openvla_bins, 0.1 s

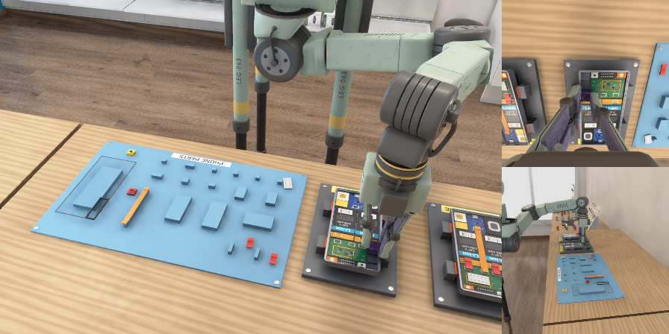R 196 112 657, 0 75 66, -97 -17 19, 15. Camera 1433, 0 -75 -66

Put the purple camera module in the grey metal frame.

128 129 128 128 128 128 27
